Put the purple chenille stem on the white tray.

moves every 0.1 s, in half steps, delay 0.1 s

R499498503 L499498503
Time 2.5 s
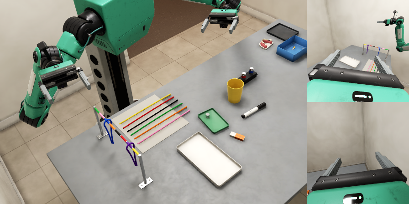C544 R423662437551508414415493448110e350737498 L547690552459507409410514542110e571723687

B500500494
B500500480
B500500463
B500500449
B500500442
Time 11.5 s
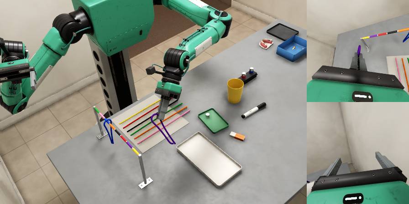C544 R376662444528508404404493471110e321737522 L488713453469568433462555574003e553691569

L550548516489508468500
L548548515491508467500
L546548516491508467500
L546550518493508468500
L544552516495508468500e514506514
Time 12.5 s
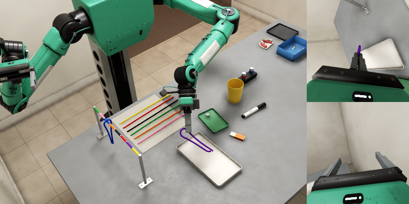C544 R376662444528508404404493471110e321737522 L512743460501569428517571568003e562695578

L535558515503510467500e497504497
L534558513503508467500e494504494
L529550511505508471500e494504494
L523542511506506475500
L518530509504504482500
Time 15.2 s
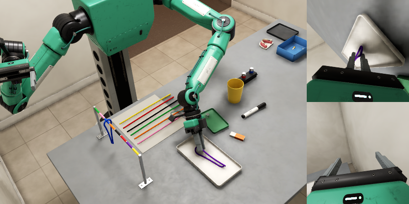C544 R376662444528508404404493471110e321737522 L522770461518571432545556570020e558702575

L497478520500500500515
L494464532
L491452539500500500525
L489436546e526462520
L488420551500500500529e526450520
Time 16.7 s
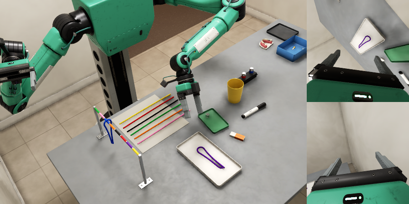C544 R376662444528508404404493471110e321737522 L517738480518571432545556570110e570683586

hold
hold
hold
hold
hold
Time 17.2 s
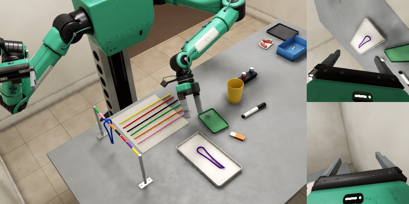C544 R376662444528508404404493471110e321737522 L517738480518571432545556570110e570683585

done
